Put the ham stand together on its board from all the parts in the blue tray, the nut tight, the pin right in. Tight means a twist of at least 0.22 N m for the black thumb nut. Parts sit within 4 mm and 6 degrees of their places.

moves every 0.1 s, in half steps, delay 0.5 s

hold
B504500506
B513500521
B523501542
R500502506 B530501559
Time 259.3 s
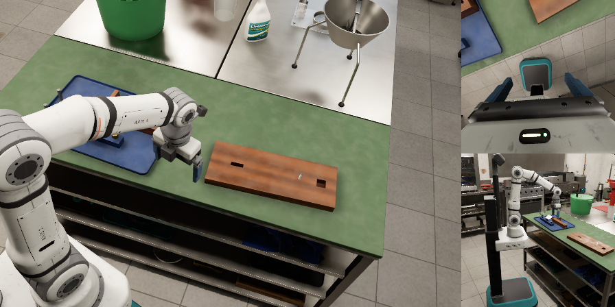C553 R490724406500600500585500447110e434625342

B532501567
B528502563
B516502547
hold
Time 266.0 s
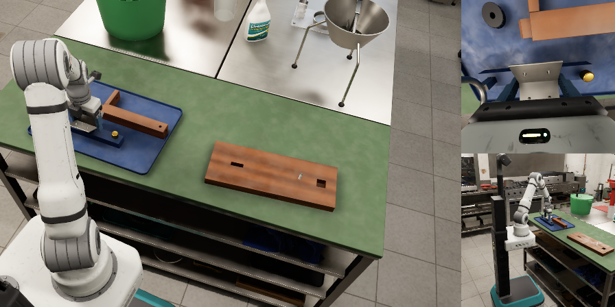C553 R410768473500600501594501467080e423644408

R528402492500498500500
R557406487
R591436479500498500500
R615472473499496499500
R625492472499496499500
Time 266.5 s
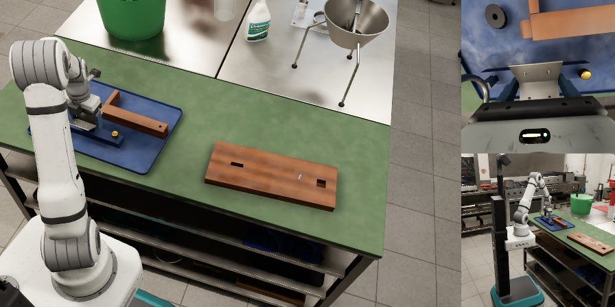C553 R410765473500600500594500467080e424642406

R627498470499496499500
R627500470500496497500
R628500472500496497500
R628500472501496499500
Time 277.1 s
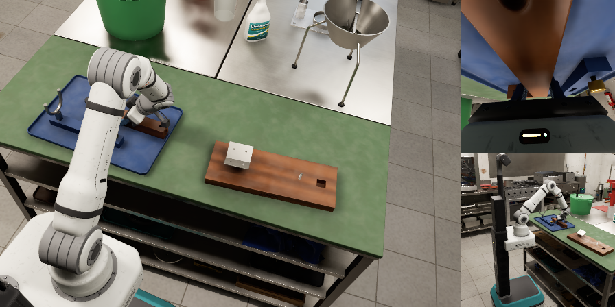C553 R435776489439576520468499405040e455658422

R571396476519488485500
R596422467526484481500
R615452461532480475500
R627472459535478472500
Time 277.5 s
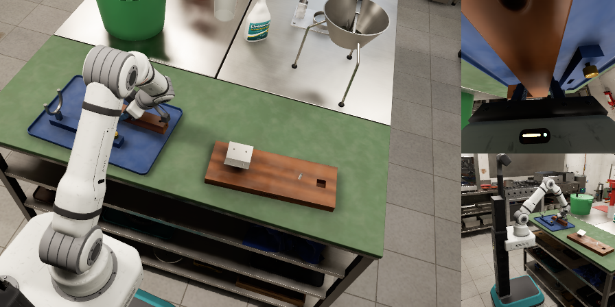C553 R435769489439577521468500405040e454654418

R630482456536478471500
R630486456536478471500
R631488455533478471500
R631486458532476470500
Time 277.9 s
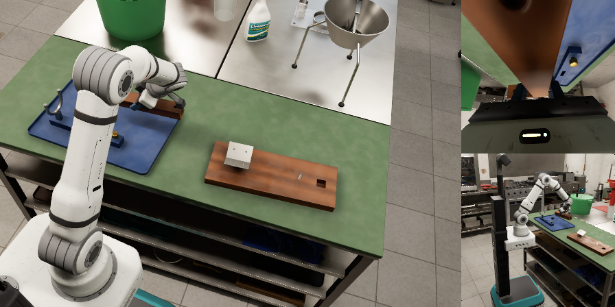C553 R448749485444579526476514404040e455642403

R631486458530476468500
R631486458530476468500
R631488455529478467500
R631488455526478464500
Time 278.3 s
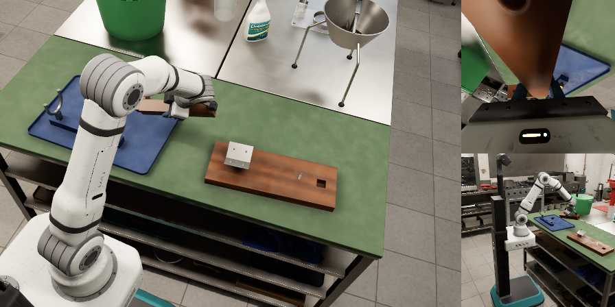C553 R474744477454580538496541409040e462639393

R631486455523478461500
R631486455521478461500
R631486455519478459500
R631486455518478458500
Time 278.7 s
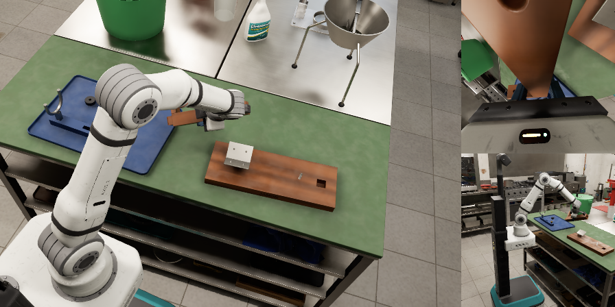C553 R504741467464579550524560423040e470639386

R631486455515478458500
R631486455514480456500
R633486453512480455500
R633484453512482452500
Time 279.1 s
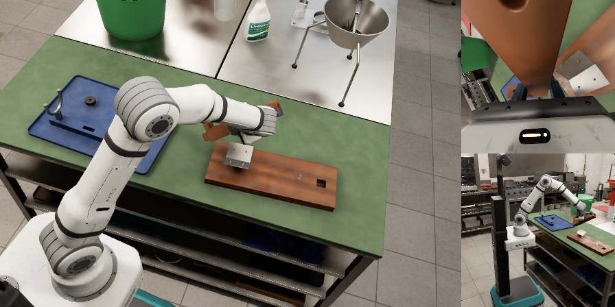C553 R530739458476578558551561439040e479641381

R633484453511482451500
R631484455511482451500
R627486456511482454500
R623494457511482456500
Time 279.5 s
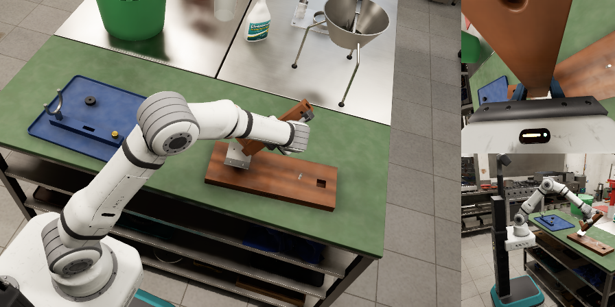C553 R554736451488576563573550454040e489645377

R600518465509486463500
R573544475506490472500
R538552488505496485500
R516546496502498493500
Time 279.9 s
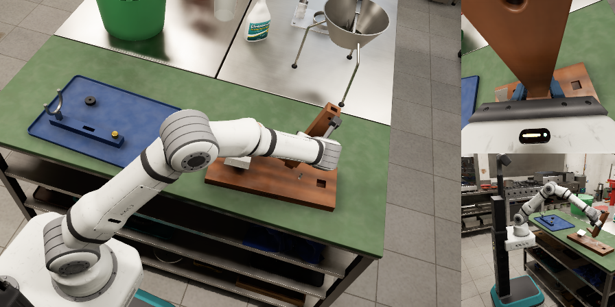C553 R584733440505572570593522470040e499652373

R501526501
hold
hold
R499498499
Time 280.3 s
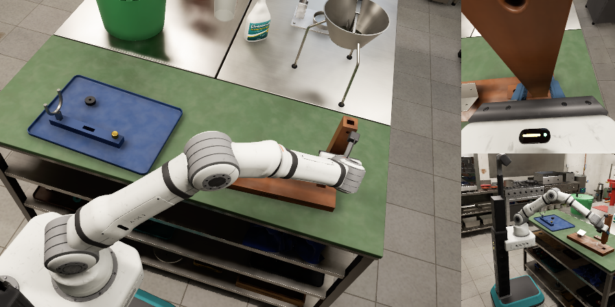C553 R602738434514565574598501480040e510662369

hold
R499502501
R499506501501502501500
R498510504
R499510501
R499510501
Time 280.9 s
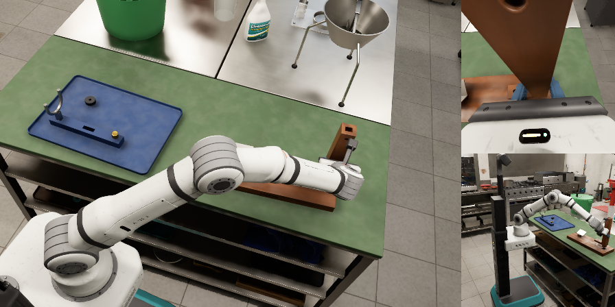C553 R603743434515565575598500481040e513665369

R500510500
R500510500
R499510499
R499510499
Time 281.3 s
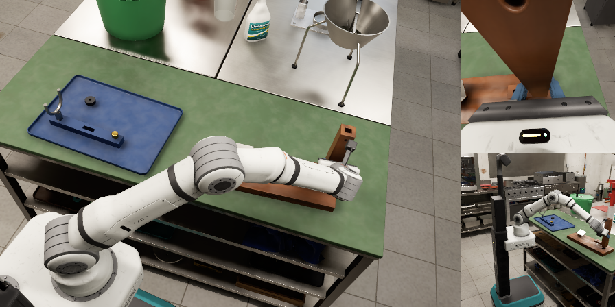C553 R603745435515565575598501480040e513666370

R500510497
R501510499
R499510499
R499510499
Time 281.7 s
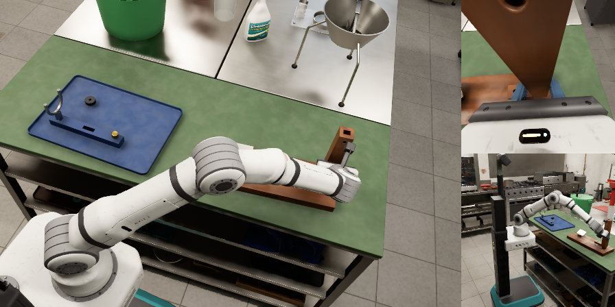C553 R603748435515565575598501480040e514667370

R499510499
R500510500
R500510500
R499510499
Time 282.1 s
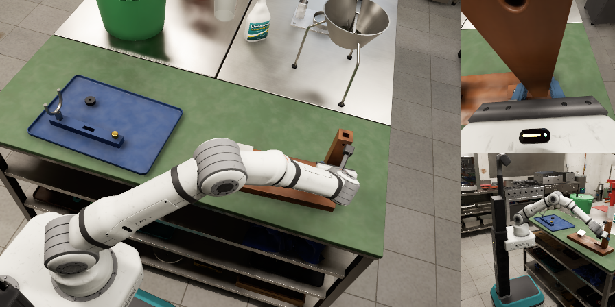C553 R603750435515565575598501480040e515668370

R499510499
hold
R500500500
hold
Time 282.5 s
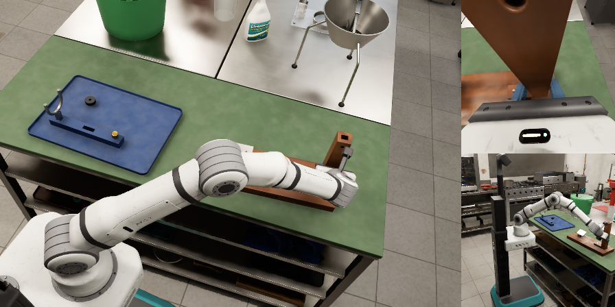C553 R603753435515565575598501480040e515669370

hold
hold
hold
hold
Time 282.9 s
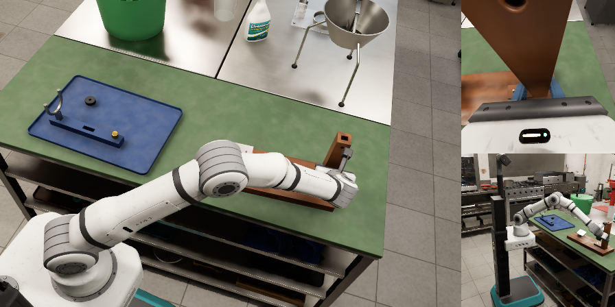C553 R603753435515564575598501480040e516670370

R500500500500500500514
hold
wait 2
R496494490
R491478467
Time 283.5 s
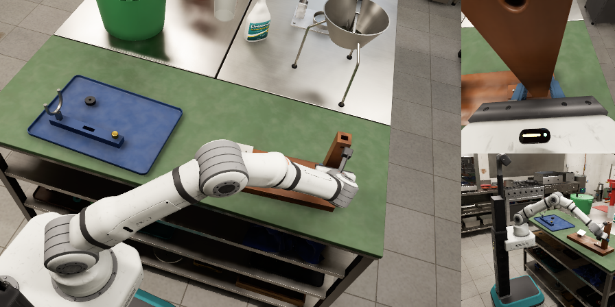C553 R603753435515565575598501480040e516670370

R483458442499500499500
R468442423497496497500
R442446434493492496500
R411468480486486494500
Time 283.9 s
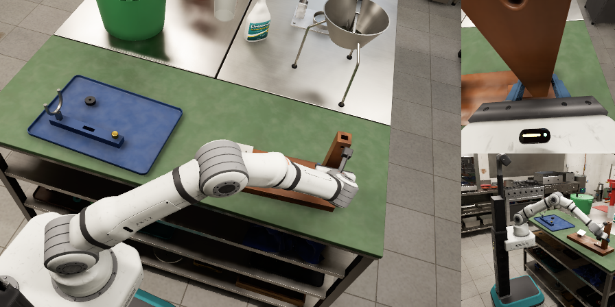C553 R603753435515565575598501480054e516670370

R388492527479482490500
R380508554478478488500
R380512557478478488500
R381512555478478488500
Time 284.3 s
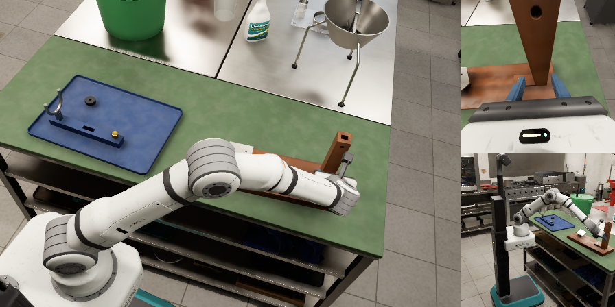C553 R599744422515565574598499481054e511662365

R380510557478478488500
R380510557478478488500
R381512555478478488500
R384512555478478488500
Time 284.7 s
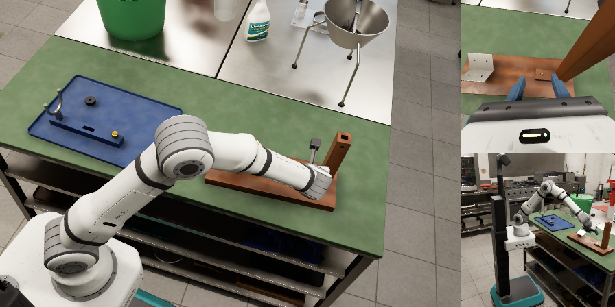C553 R579742426512572568599491492054e497648366

R384510555478478488500
R384510555478480488500
R383510554478480488500
R383510554478478488500
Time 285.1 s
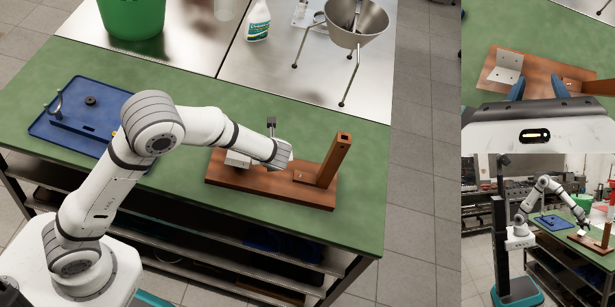C553 R555745437509581558598482509054e483640372

R384508555479478490500
R384510555479478490500
R384510555478480488500
R386508554479480487500
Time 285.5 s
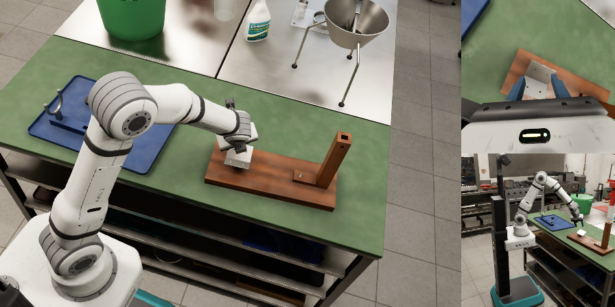C553 R531747448509589545593476527054e469635377

R386508554479478487500
R386510554478478488500
R384510555478480488500
R384508555479480490500
